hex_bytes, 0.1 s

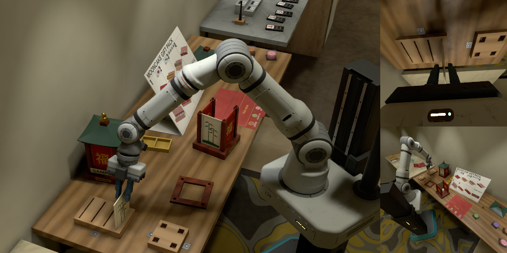R -202 1113 1042, -15 94 -31, 93 3 -37, 22. Base. Camera 1242, 0 62 78, 100 -1 0

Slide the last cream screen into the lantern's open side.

800800800800800800FF9800800800
